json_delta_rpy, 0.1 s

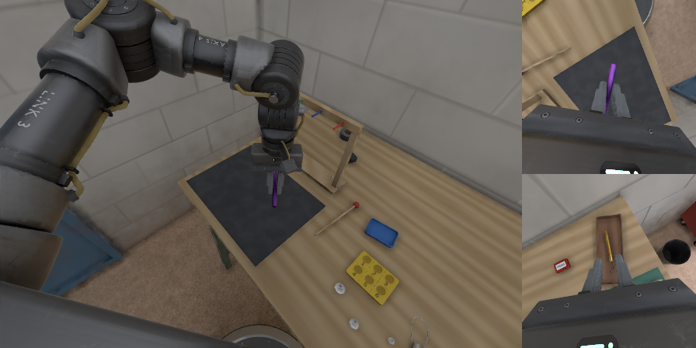R 178 -897 168, 35 -47 -81, -80 -60 0, 24. L 470 51 149, -16 -3 -99, -16 99 0, 11. Camera 126 15 597, 64 13 -75, 20 -98 0

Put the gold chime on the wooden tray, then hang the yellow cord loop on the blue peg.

{"left": {"position": {"x": 9.7, "y": -1.3, "z": 8.2}, "rotation": {"roll": 0.1, "pitch": -2.1, "yaw": -3.4}, "grip": 0.00}}
